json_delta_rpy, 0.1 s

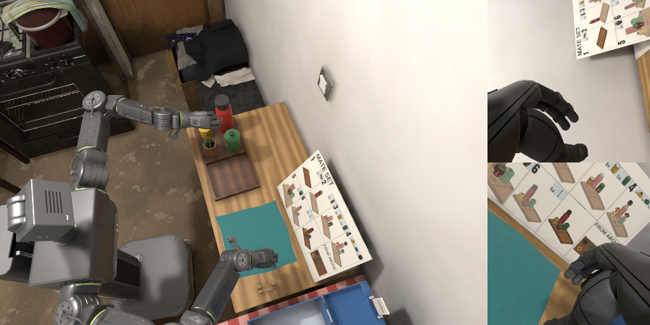R 612 -105 132, 0 0 -100, 99 11 0, 53, tips 13 6 105, 17 71 105, 4 71 106, -10 71 102, -24 73 92. L 515 405 300, 65 50 -57, -73 61 -30, 25, tips 12 -21 105, 20 -59 105, 5 -58 105, -8 -34 55, -18 -33 50. Base. Camera 564 -290 1300, 3 44 -90, 99 -14 -4

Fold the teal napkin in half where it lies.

{"right": {"position": {"x": 1.4, "y": 0.9, "z": -17.0}, "rotation": {"roll": -0.1, "pitch": 0.0, "yaw": 0.4}, "grip": 0.54, "thumb": {"thumb_x": -1.0, "thumb_y": -17.2, "thumb_z": 2.0}, "index": {"index_x": 0.0, "index_y": 7.6, "index_z": 0.7}, "middle": {"middle_x": 0.0, "middle_y": 4.9, "middle_z": 1.0}}, "left": {"position": {"x": 9.0, "y": -18.1, "z": -11.2}, "rotation": {"roll": -2.8, "pitch": 1.6, "yaw": 2.0}, "grip": 0.32}}
